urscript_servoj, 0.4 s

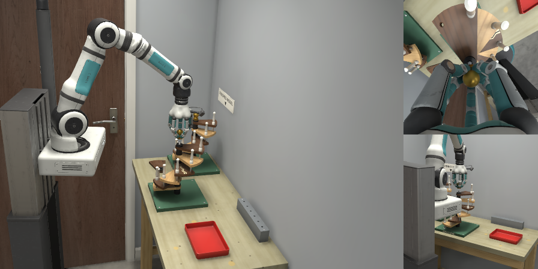R joints -27 17 109 0 53 -168, 497 226 312, 0 0 -100, -97 -25 0, 16, tips 0 -15 145, 16 -4 146, 9 14 146, -8 13 145, -14 -4 146. Torso joints 799. Base. Camera 409 -1472 1017, 10 92 -38, 99 -8 7
servoj([-0.4743, 0.2984, 1.9090, 0.0022, 0.9306, -2.9237])
rq_move(230)
set_thumb([0.000, -0.015, 0.145])
set_index([0.016, -0.004, 0.146])
set_middle([0.009, 0.014, 0.146])
set_ring([-0.008, 0.013, 0.145])
set_little([-0.014, -0.004, 0.146])
set_torso([0.799])
set_base([0.000, 0.000, 0.0000])

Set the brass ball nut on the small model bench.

servoj([-0.4189, 0.2510, 1.9783, 0.0013, 0.9107, -2.7897])
rq_move(220)
set_thumb([0.000, 0.013, 0.124])
set_index([-0.022, 0.005, 0.113])
set_middle([-0.012, -0.018, 0.114])
set_ring([0.014, -0.018, 0.114])
set_little([0.020, 0.012, 0.116])
set_base([0.000, 0.000, 0.0002])
